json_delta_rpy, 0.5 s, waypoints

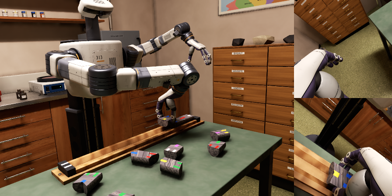R 471 8 67, 0 0 -100, -99 15 0, 41, tips 15 18 124, 24 74 125, 6 74 125, -10 43 56, -22 42 51. L 400 440 266, 0 0 -100, -100 0 0, 96, tips 15 12 123, 21 -106 124, 4 -106 125, -13 -107 122, -28 -104 102. Base. Camera 1024 -783 366, -62 75 -21, 78 63 -6

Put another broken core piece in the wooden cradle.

{"right": {"position": {"x": 0.1, "y": 6.3, "z": -24.6}, "grip": 0.27, "thumb": {"thumb_x": 3.0, "thumb_y": 35.1, "thumb_z": -11.0}, "index": {"index_x": -2.0, "index_y": -17.8, "index_z": -4.1}, "middle": {"middle_x": -0.7, "middle_y": -17.1, "middle_z": -6.0}, "ring": {"ring_x": -0.1, "ring_y": 0.2, "ring_z": -0.2}, "little": {"little_x": 0.5, "little_y": -0.6, "little_z": 0.8}}}
